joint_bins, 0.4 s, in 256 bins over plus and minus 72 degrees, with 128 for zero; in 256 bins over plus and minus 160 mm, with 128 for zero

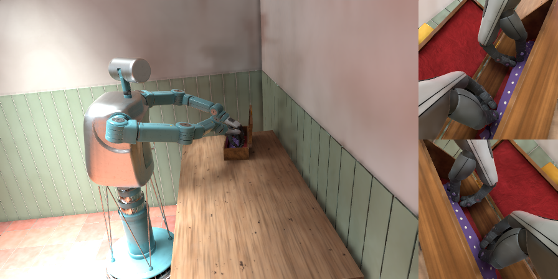R joints 84 -14 -93 51 31 -55 62, 632 143 38, 24 -3 -97, 91 35 21, 2, tips 15 40 123, 21 56 125, 4 57 126. L joints 83 52 -89 83 76 -27 -3, 648 262 38, 24 -3 -97, -79 58 -21, 3, tips 15 -39 124, 21 -57 126, 4 -57 125. Torso joints 242. Base. Camera 497 -1515 796, -2 92 -39, 100 -2 -9

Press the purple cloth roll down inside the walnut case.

128 128 128 128 128 128 128 18 128 126 129 128 128 128 128 128 128 128 128 128 129 127 129 128 14 127 129 128 128 128 128 128 128 128 128 128 128 128
